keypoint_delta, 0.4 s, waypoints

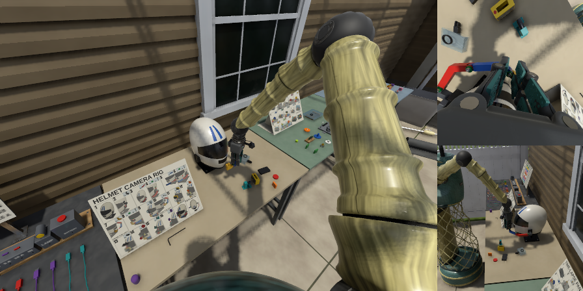R 100 686 685, 0 100 1, -48 1 -88, 16. Base. Head -15 40. Camera 1685, 0 64 77, 100 0 0

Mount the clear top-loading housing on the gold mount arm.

R560481573534500521495497451 B500500500
